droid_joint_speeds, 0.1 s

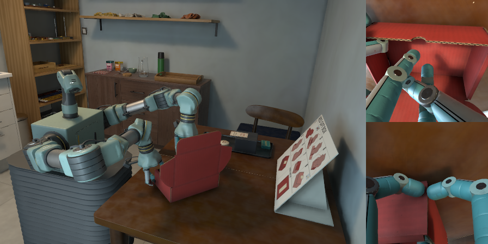R joints 108 30 -92 117 126 -98 27, 453 -71 11, 19 11 -98, -1 99 11, 9, tips 0 -12 128, 5 6 128, -17 3 131. L joints 113 9 -91 64 -105 117 93, 550 5 106, -2 -14 -99, 26 96 -14, 30, tips 0 -34 130, 12 -13 155, -16 -8 156. Torso joints 64. Base. Camera 793 -962 620, -24 91 -34, 96 27 4

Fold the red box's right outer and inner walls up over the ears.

[0.00, 0.00, 0.00, 0.00, 0.00, 0.00, 0.00, 1.00, -0.010, -0.008, 0.008, 0.000, 0.000, 0.000, 0.006, 0.011, 0.001, -0.02, -0.38, 0.02, -0.31, 0.01, -0.04, 0.09, 0.79, 0.000, 0.000, 0.000, 0.000, 0.000, 0.000, 0.000, 0.000, 0.000, 0.000, 0.000, 0.000, 0.00]
